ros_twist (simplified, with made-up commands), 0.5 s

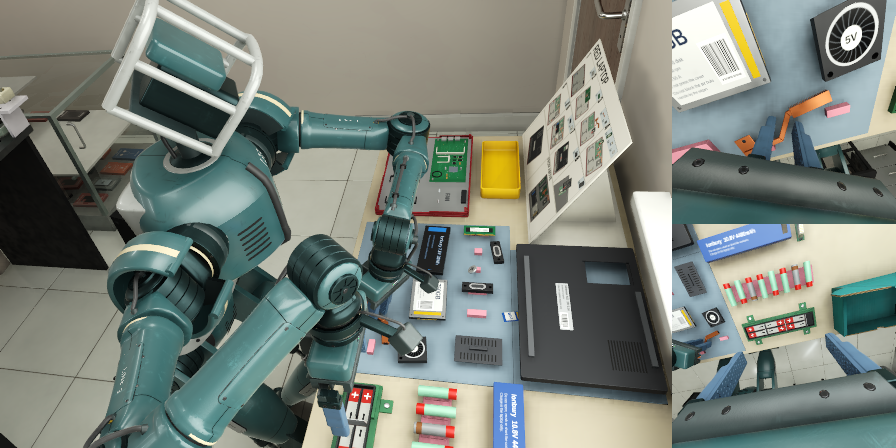R 351 -325 254, -1 0 -100, 0 -100 0, 110. L 315 -22 16, -22 -4 -98, -46 -87 14, 24. Base. Camera 507 -690 866, -26 71 -66, 97 21 -15

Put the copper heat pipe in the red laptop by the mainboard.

right_twist: {linear: {x: 0.000, y: 0.000, z: 0.000}, angular: {x: 0.00, y: 0.00, z: 0.00}}
right_gripper: {position: 0.110}
left_twist: {linear: {x: 0.000, y: 0.000, z: 0.000}, angular: {x: 0.00, y: 0.00, z: 0.00}}
left_gripper: {position: 0.000}
cmd_vel: {linear: {x: 0.000, y: 0.000}, angular: {z: 0.000}}
